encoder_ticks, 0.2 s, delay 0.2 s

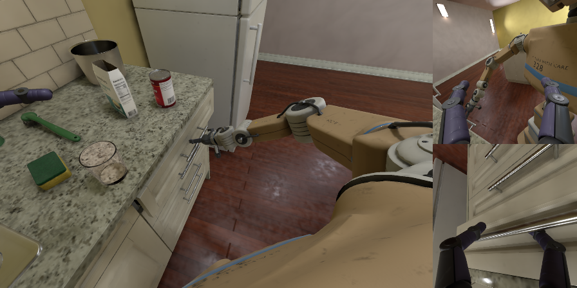R joints 61 36 -103 64 0 -22 19, 613 -305 917, 78 10 -62, 1 98 18, 69, tips 0 -42 146, 0 43 147. L joints 79 38 -49 92 -64 57 143, 337 74 1370, -41 -90 -15, -89 43 -13, 126, tips 0 75 146, 0 -74 147. Torso joints 648. Camera 83 -44 1516, 56 -37 -74, -55 -83 0
2737,2453,877,2779,2048,1796,2265,69,0,-42,146,0,43,147,2949,2479,1492,3092,1322,2700,3678,126,0,75,146,0,-74,147,648

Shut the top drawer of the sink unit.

2743,2348,900,2631,2009,1841,2273,69,0,-42,146,0,43,147,2948,2479,1494,3094,1322,2700,3679,126,0,75,146,0,-74,147,648
